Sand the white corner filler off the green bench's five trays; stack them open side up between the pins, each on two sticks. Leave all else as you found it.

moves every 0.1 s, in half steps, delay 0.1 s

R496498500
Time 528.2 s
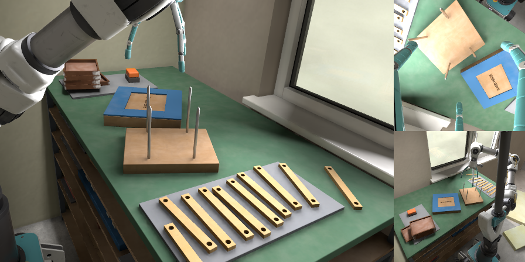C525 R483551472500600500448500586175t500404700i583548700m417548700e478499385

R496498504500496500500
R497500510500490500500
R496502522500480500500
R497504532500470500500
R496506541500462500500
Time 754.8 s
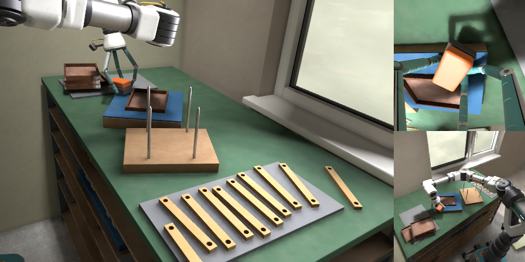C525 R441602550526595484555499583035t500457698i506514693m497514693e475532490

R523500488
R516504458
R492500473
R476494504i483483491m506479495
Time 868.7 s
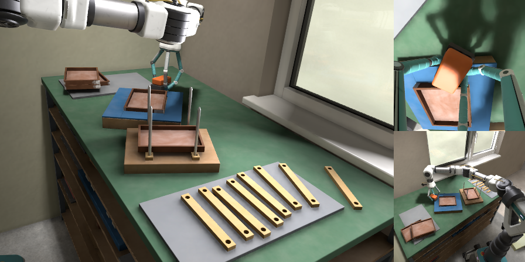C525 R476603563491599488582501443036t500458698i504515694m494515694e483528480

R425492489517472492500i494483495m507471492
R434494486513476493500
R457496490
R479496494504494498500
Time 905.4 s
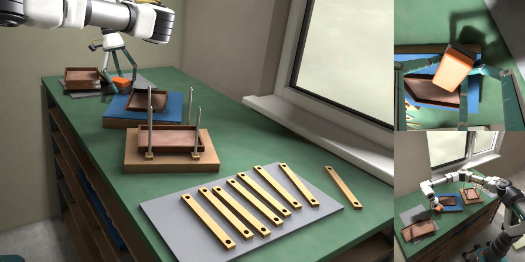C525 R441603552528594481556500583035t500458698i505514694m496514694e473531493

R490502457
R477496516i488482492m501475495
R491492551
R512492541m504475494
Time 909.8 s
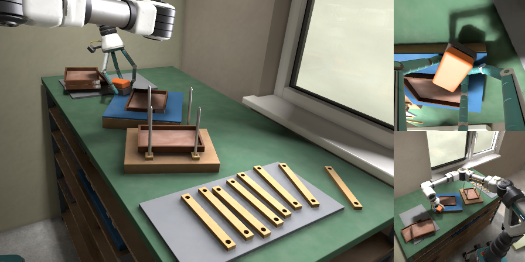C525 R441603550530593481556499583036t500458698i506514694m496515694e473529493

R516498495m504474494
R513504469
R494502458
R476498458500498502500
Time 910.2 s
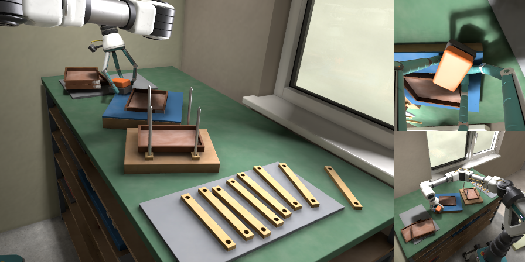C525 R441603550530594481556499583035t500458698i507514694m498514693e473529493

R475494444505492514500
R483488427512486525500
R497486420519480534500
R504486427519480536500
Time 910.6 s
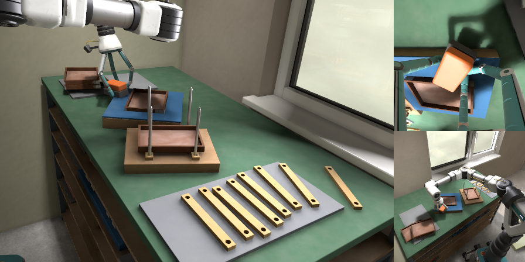C525 R438603541523596486552500585036t500458698i506514694m496515694e478529487

R502490454515484529500
hold
hold
hold
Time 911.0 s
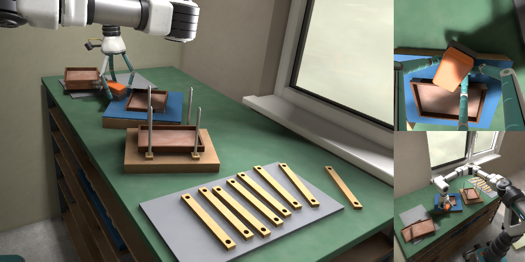C525 R438602535509599495545500589036t500458698i506514694m496515694e489525471

R498496498498500500500
hold
hold
hold
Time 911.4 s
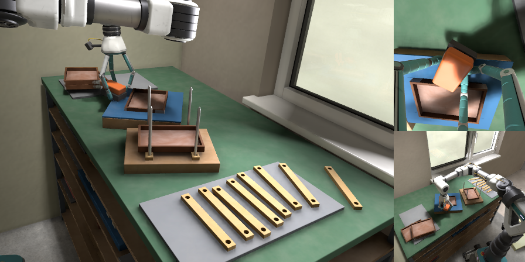C525 R438602535509599495545501590036t500458698i506514694m496515694e489524471

R498478496
R500458498
R512430499500502500500
R532418499500506498500
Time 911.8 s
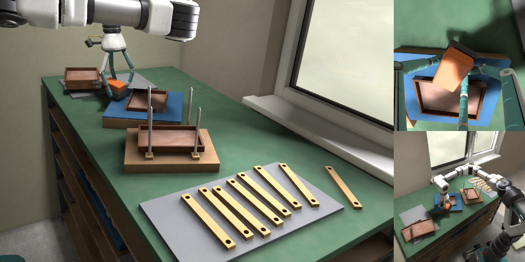C525 R438599535509599495545501590036t500458698i506514694m496515694e489524471

R568430500498510496500
R600458499495514494500i492483494m505473494
R625480501493518495500
R635492502493518495500
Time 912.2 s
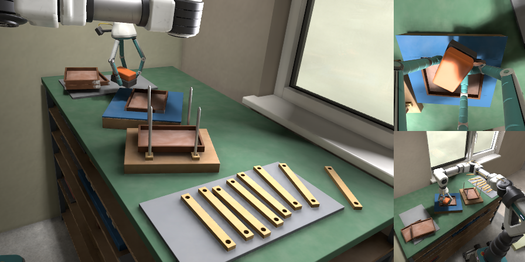C525 R450589535510599493550501587036t500458698i506514694m496515694e491521467

R637496502493518495500
R637498502493518493500
R637498502495520492500
R635498502495520492500
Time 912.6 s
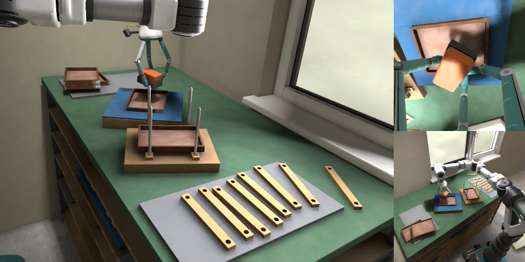C525 R473589535512598487559503581036t500458698i506514694m496515694e494518461

R637498502495520492500
R637500500495518492500
R635506502493518493500
R633512502493518493500
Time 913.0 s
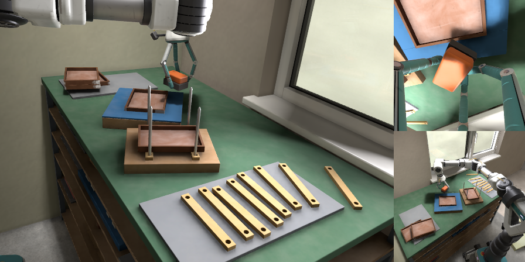C525 R496589536514598483568504574036t500458698i506514694m496515694e494518459

R629526502493518493500
R623542501493518493500e483512540
R602570499495516494500
R578590499497512494500
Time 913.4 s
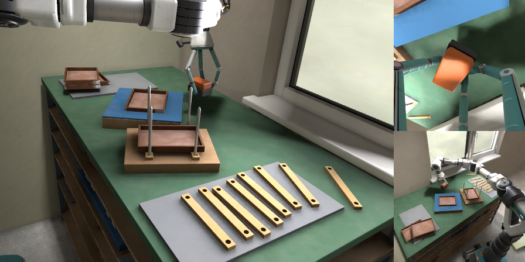C525 R517594536514596477575505566036t500458698i506514694m496515694e493519463

R546596498498508496500
R520590498t499538491i493483495m505473493
R504570498
R498550496
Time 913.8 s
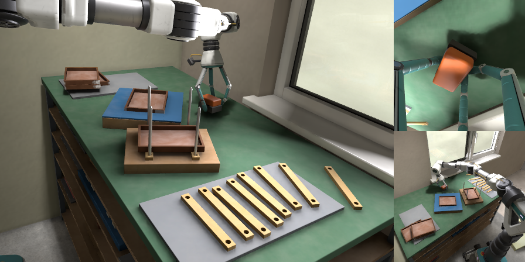C525 R525610536514596474578505562036t500458698i506515694m496515694e490523469

R498526496
R498510496
hold
hold
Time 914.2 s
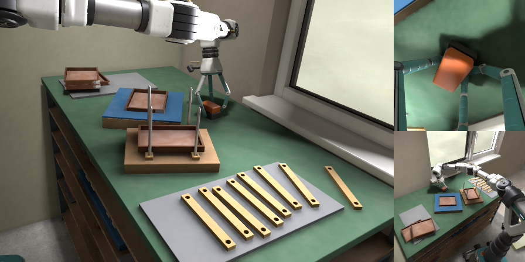C525 R525615536515596475578505562036t500458698i506515694m496515694e489526470

R496502496t500519497i496492498m506491497
Rt500500501i500500501m501500500
R496500496t500499500i501500500m499500500
R496500496t500498500i502500500m498500500
R496498496t500498500i503500500m498500500
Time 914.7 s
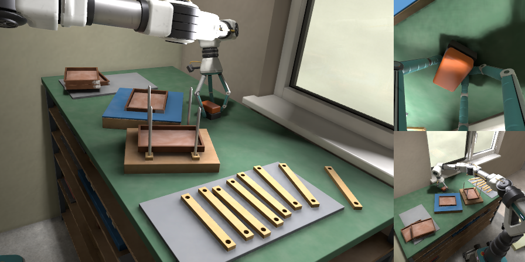C525 R525615536514596475578505562039t500456699i506516694m495517695e489526470

R496494496t500498500i504501501m498500500
R496488496t500491501i519505504m482504503
R498482498t500484501i536513505m468508504
R498470498t500484501i546518504m467510504
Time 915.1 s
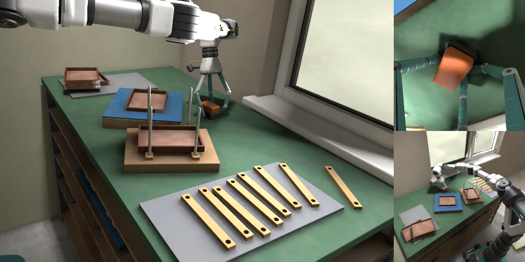C525 R525614536515596475578504562052t500450699i513517695m483519697e489525469

R496464500t500493500i546516502m479506502
R496470500t500501500i539511500
Rt500504500i526505498m497500500
Rt500504500i510501499
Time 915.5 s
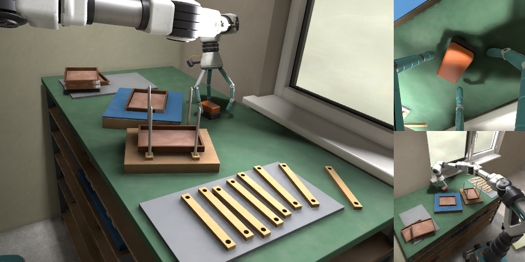C525 R525610536515596475578504562109t500440700i563533698m456526700e490524468

Rt500504500i488495502m499500500
Rt500504500i479493503
Rt500504500i480494502
Rt500503500
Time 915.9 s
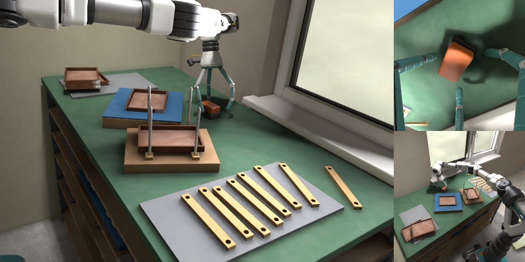C525 R525609536515596475578504562098t500445700i552529700m455526700e490524468

Ri496498500
hold
hold
R498476496t500494500i505503500m494503500
R496454496t500489500i509506500m489506500
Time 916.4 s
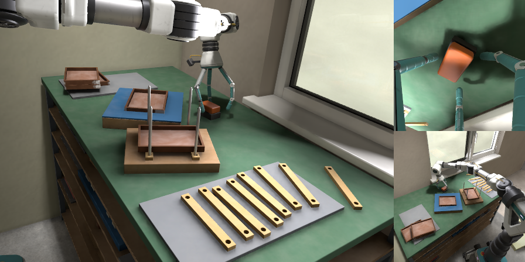C525 R525609536515596475578504562093t500447700i546526700m455526700e490524468

R490430497502508500500t500485500i513508500m486508500
R482422496504518500500t500484500i515509500m485508500
R473434494504532500500t500483500i515509500m485508500
R465456495506542501500t500483500i515509500m485509500
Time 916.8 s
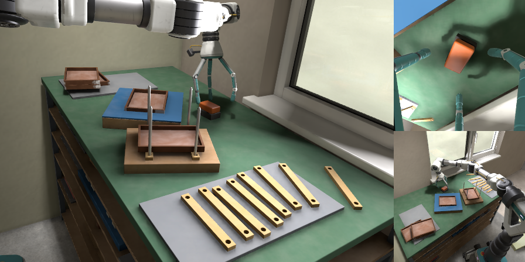C525 R523599536513596475582503558132t500427700i563536700m437536700e491521467

R459472496506546501500t500483500i514508500m486509500
R457480494506548501500t500487500i512506500m489507500
R455482494506550501500
R455484494506550499500i502501500m498501500
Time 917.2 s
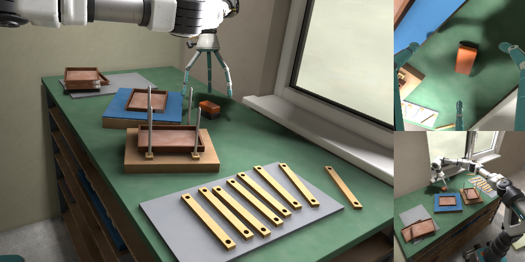C525 R517594535507597476594502535174t500406700i581547700m419547700e492520465

R455486494506550499500
R453488492506550497500
R453490492506550497500
R453490492506550495500
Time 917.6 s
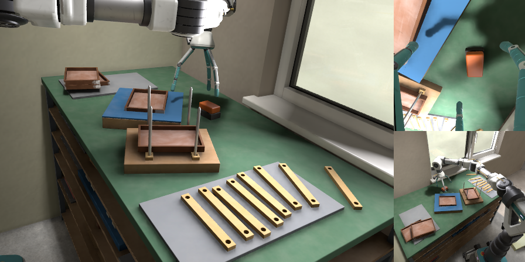C525 R509593535501598478600501507175t500405700i582547700m419547700e493519462

R453490494506548495500
R453492494506548495500
R453492492506548495500
R453490492506550495500
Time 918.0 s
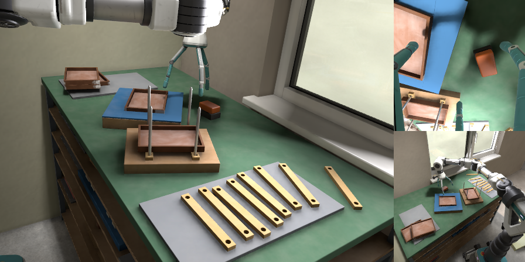C525 R502592534498598482598498479175t500405700i582547700m419547700e494518458

R453490494506550495500
R453490494506550495500
R453492492504550496500
R451492492506550495500
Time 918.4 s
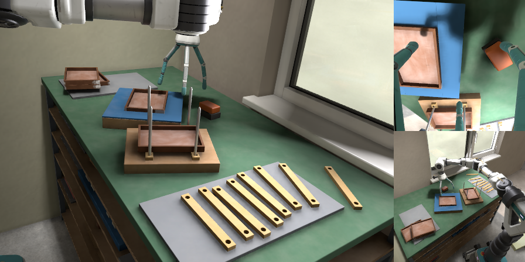C525 R494591534497599486588496452175t500405700i582547700m419547700e495517455

R451492492506550495500
R451492492506548495500
R451492494506548495500
R451492494506548495500
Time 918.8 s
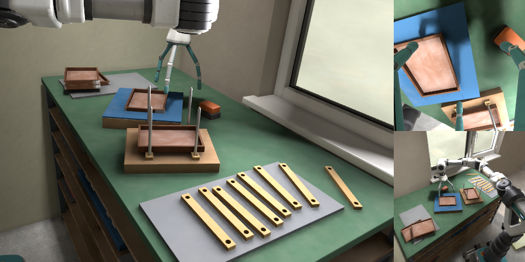C525 R486590533496599490571496430175t500405700i582547700m419547700e496515452

R453492494506550495500
R453490492506550495500
R451490492506550495500
R451492494506548495500
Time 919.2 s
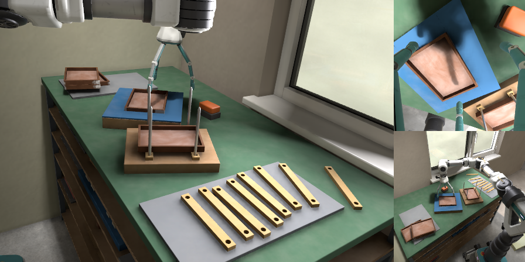C525 R479589533497600494548496413175t500405700i582547700m419547700e497514449

R451492494504548496500
R451492494504548496500
R453492494506548495500
R455492494506544495500
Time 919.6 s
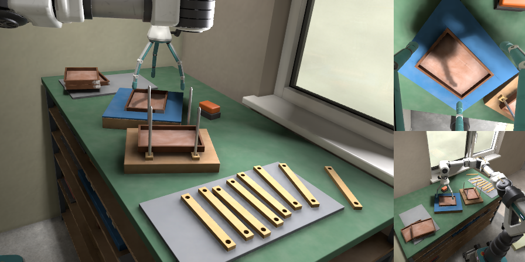C525 R471588533498600497522498403175t500405700i582547700m419547700e497514449

R465492493504536496500
R473494494502526498500
hold
hold
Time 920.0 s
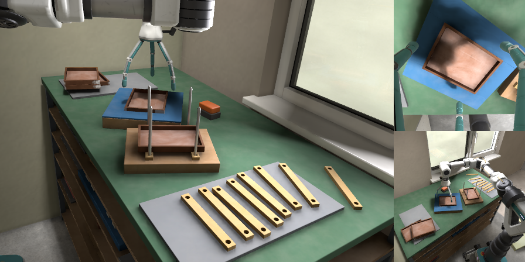C525 R466588532500600500503500400175t500405700i582547700m419547700e497514449

R496496498500502500500
hold
hold
hold
